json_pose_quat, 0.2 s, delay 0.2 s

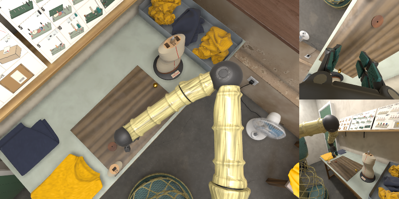R 557 -68 219, 16 -16 -97, 72 70 0, 55. Base. Camera 375 -90 1452, 24 -11 -97, -43 -90 -1
{"arm": {"position": [0.557, -0.068, 0.219], "rotation": [0.107, 0.387, 0.915, -0.044], "gripper": 0.055}, "base": [0.000, 0.000, 0.000]}

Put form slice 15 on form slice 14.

{"arm": {"position": [0.495, 0.025, 0.175], "rotation": [0.044, 0.498, 0.866, -0.020]}}
